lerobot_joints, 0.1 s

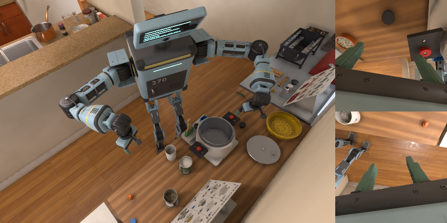R joints 110 62 -86 111 94 -96 3, 441 -323 310, 0 0 -100, 71 -70 -1, 62. L joints 111 64 -111 97 99 -89 24, 403 411 186, -33 1 -94, -12 -99 3, 110. Torso joints 474. Base. Camera 982 -256 1209, -60 16 -79, 34 94 -7
{"right_j1.pos": 110.4, "right_j2.pos": 62.4, "right_j3.pos": -86.2, "right_j4.pos": 110.9, "right_j5.pos": 94.0, "right_j6.pos": -95.6, "right_j7.pos": 3.5, "right_grip.pos": 56, "left_j1.pos": 111.2, "left_j2.pos": 64.0, "left_j3.pos": -111.1, "left_j4.pos": 96.6, "left_j5.pos": 99.2, "left_j6.pos": -89.3, "left_j7.pos": 23.8, "left_grip.pos": 100, "t1.pos": 474.3, "forward.pos": 0.0, "left.pos": 0.0, "turn_left.pos": 0.0}

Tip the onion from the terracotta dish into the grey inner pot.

{"right_j1.pos": 110.8, "right_j2.pos": 62.5, "right_j3.pos": -86.0, "right_j4.pos": 111.0, "right_j5.pos": 94.1, "right_j6.pos": -95.9, "right_j7.pos": 3.6, "right_grip.pos": 56, "left_j1.pos": 111.1, "left_j2.pos": 64.9, "left_j3.pos": -115.3, "left_j4.pos": 90.2, "left_j5.pos": 100.2, "left_j6.pos": -92.5, "left_j7.pos": 16.1, "left_grip.pos": 100, "t1.pos": 472.8, "forward.pos": 0.0, "left.pos": 0.2, "turn_left.pos": 0.0}
